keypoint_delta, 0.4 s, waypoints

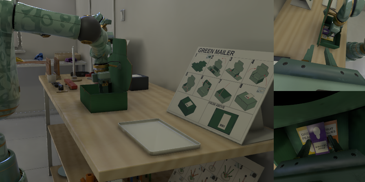R -145 296 1339, 7 100 2, 35 -1 -94, 59. L -154 112 1553, 24 76 -60, -92 -2 -40, 35. Base. Camera 332, 0 19 98, 100 0 0

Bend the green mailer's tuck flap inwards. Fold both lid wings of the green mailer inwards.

R500490500500500504503500496 L500500500 B500500500
